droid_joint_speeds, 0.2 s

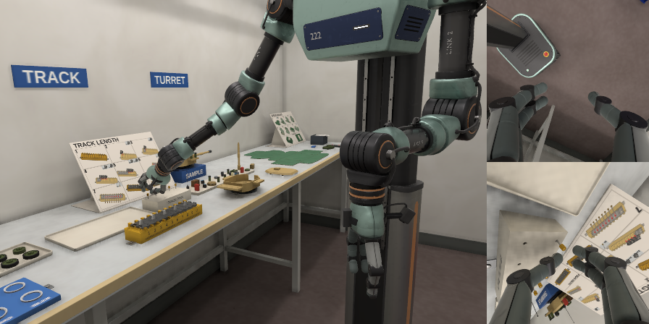R joints 6 30 44 -29 -48 60, 372 -700 80, 8 -77 -63, 70 -41 58, 14, tips 0 -16 145, 12 15 147, -12 14 146. L joints -13 -1 101 -1 -91 -131, 334 234 103, -4 1 -100, 65 76 -2, 62, tips 0 40 146, 12 -39 147, -12 -39 147. Torso joints 945. Base. Camera 861 569 441, -59 -78 -20, -80 61 -3

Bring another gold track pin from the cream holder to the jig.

[0.25, -0.07, -0.53, -0.28, 0.28, 0.20, 0.89, 0.000, 0.000, 0.000, 0.000, 0.000, 0.000, 0.000, 0.000, 0.000, -0.01, 0.00, 0.01, 0.00, 0.00, 0.00, 0.51, 0.000, 0.000, 0.000, 0.000, 0.000, 0.000, 0.000, 0.000, 0.000, 0.000, 0.000, 0.000, 0.00]
